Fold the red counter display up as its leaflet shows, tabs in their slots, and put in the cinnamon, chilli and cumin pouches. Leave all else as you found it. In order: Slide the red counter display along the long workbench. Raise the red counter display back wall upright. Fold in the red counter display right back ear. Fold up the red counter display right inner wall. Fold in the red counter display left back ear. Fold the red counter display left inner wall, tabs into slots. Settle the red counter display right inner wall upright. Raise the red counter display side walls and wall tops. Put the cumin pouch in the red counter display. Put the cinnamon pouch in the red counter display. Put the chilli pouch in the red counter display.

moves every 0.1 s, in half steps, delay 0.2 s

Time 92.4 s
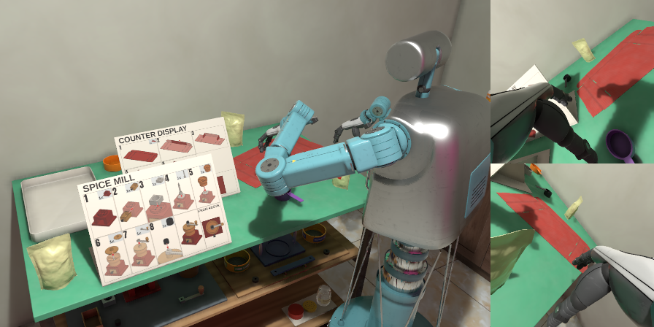C530 R612702649500600500427500568096t515488623i521606624m504606625e680703615 L532685596500600500573500432096t515512623i521394624m504394625e524660514

hold
E491498
E469494
E437487
E404481
E377475
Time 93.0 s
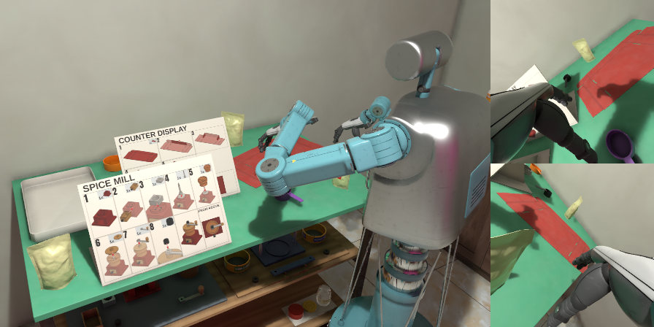C530 R612702649500600500427500568096t515488623i521606624m504606625e680703615 L532685596500600500573500432096t515512623i521394624m504394625e524660514

E362472
E360472
E371474
E395479
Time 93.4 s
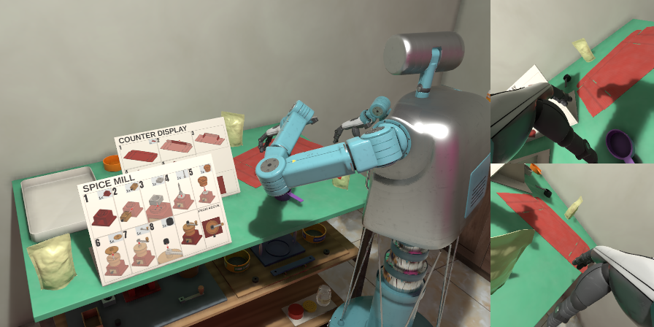C530 R612702649500600500427500568096t515488623i521606624m504606625e680703615 L532685596500600500573500432096t515512623i521394624m504394625e524660514

E428485
hold
hold
hold
